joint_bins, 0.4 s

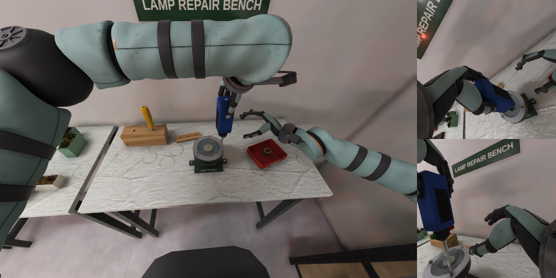R joints 34 75 -36 120 -136 5 -96, 503 -165 199, 17 88 -44, 93 0 36, 63, tips 13 2 105, 18 77 105, 3 77 105. L joints 117 22 -73 88 118 -126 144, 474 -88 291, -1 4 -100, -98 -21 0, 35, tips 5 -13 104, 20 -60 106, 6 -62 106. Torso joints 232. Base. Head -4 40. Camera 152 -9 535, 66 -6 -75, -8 -100 1

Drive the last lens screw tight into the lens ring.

128 128 128 128 128 128 128 199 128 128 128 128 128 128 128 128 128 129 127 127 126 130 127 129 66 139 127 129 128 128 127 127 129 127 128 128 128 128 128 128
